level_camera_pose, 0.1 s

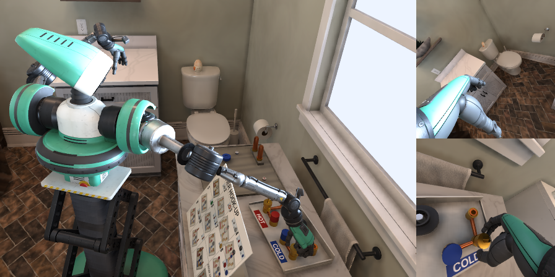R 366 1013 804, -19 98 9, 84 21 -50, 40, tips 14 19 124, 24 73 125, 7 73 125, -9 40 60, -22 40 54. L -394 647 1535, 0 100 0, -22 0 -97, 96, tips 15 12 123, 21 -106 124, 4 -106 125, -13 -107 122, -28 -104 102. Base. Camera 1884, 3 56 83, 100 -4 0
R591753451481598509584521450040t500500500i500500500m500500500r500500500l500500500 L401662634500600500478500403096t500500500i500500500m500500500r500500500l500500500 B500500500

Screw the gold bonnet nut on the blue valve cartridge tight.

R592753451479598501597521488040t501500501r500500504l501498503 L402662634
